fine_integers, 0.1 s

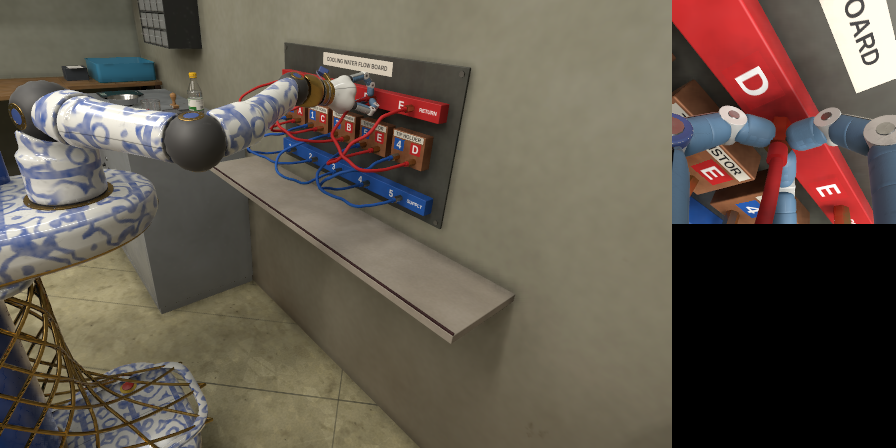R 765 -137 1129, 99 -1 -14, 7 -86 50, 11, tips 0 -15 131, 9 5 131, -12 6 131. Base. Camera 12 -936 1314, 56 69 -46, 79 -61 4
76546,-13712,112890,20679,5602,17869,1057,0,-1527,13109,919,535,13063,-1235,647,13061,0,0,0

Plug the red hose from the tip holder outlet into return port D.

77993,-13721,112867,20652,5584,17860,1275,0,772,11083,-1572,-973,10249,1478,-1011,9918,10,1,4
